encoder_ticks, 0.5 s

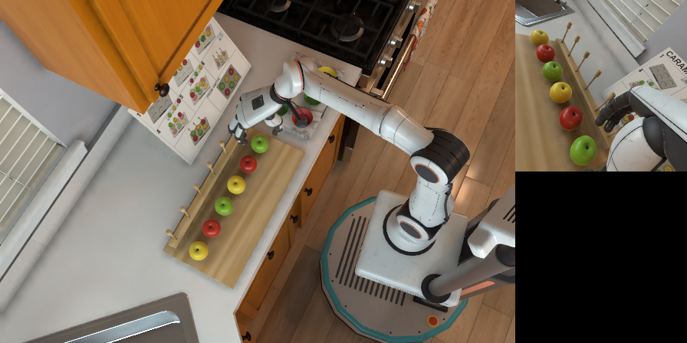R joints 21 2 103 16 65 -83, 593 -82 105, -1 0 -100, 87 49 -1, 78, tips 21 16 177, 34 116 178, 9 116 178, -14 57 94, -30 55 85. Torso joints 408. Base. Camera 274 475 1460, 19 -30 -93, -93 -35 -8
2289,2076,3214,2235,2787,1103,78,21,16,177,34,116,178,9,116,178,-14,57,94,-30,55,85,408,0,0,2048

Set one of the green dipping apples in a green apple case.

2285,2075,3236,2265,2757,1097,78,21,17,177,34,115,178,9,116,178,-14,57,93,-30,55,85,408,0,0,2048
